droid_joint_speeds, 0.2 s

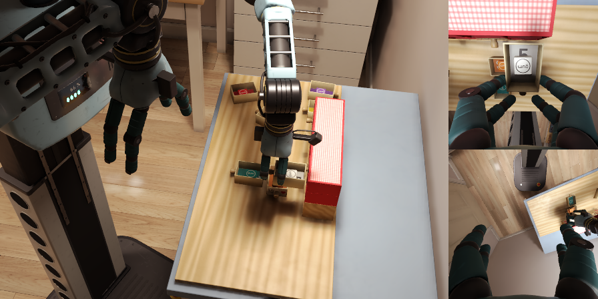R joints 132 37 -93 113 130 -98 -13, 336 -93 1312, 0 0 -100, 0 100 0, 112, tips 19 -66 131, 19 66 131, -19 66 131, -19 -66 131. L joints 61 60 -86 115 -112 77 -10, 394 224 941, -1 0 -100, 38 -92 0, 45, tips 18 30 131, 19 -31 131, -19 -20 129, -19 22 129. Torso joints 830. Base. Camera 718 -492 1873, -36 56 -74, 85 53 -1

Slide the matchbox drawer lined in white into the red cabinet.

[0.00, 0.00, 0.00, 0.00, 0.00, 0.00, 0.00, 0.00, 0.000, 0.000, 0.000, 0.000, 0.000, 0.000, 0.000, 0.000, 0.000, 0.000, 0.000, 0.000, 0.03, -0.08, -0.03, 0.01, -0.14, 0.11, 0.12, 0.73, 0.000, 0.000, 0.000, 0.000, 0.000, 0.000, 0.000, 0.000, 0.000, 0.000, 0.000, 0.000, 0.000, 0.000, 0.000, 0.00]
